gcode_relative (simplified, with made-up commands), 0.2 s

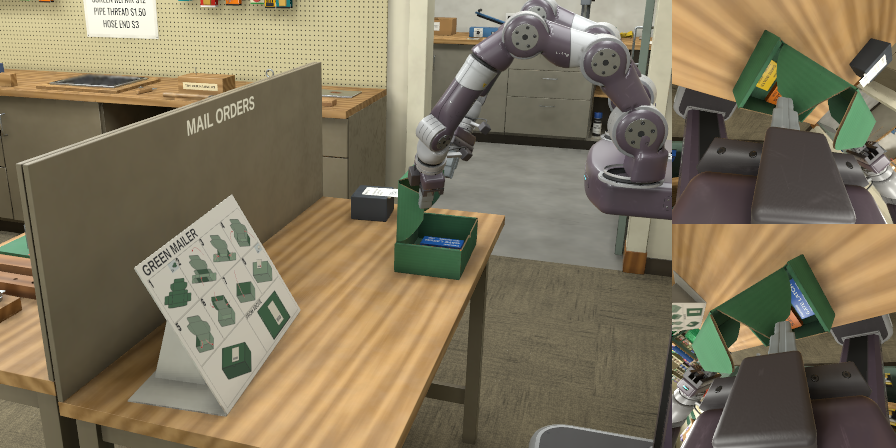R 507 -138 194, 17 46 -87, -43 -76 -49, 0. L 508 132 194, 17 -47 -87, 43 -76 49, 0. Base. Camera 146 1825 752, 31 -89 -34, -95 -33 -1

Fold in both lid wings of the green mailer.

T1 G91 G1 X11.3 Y-27.0 Z4.5 A0.5 B3.3 C-6.4 S0.3
T2 G91 G1 X11.9 Y26.4 Z3.3 A-0.4 B3.5 C6.4 S0.0
